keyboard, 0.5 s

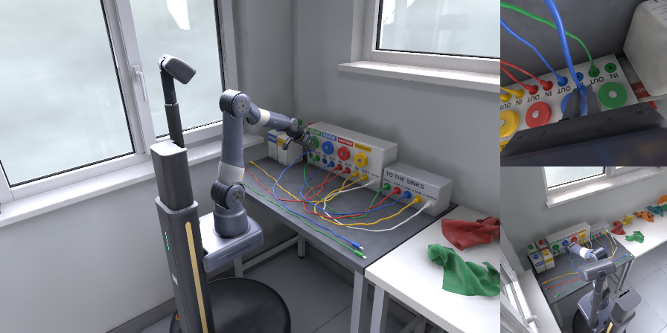R 258 677 1618, 53 74 41, -60 -1 80, 14. Base. Camera 812, -3 42 91, 100 6 0

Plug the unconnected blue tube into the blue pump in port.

> d17 f20 s4 e1 x13
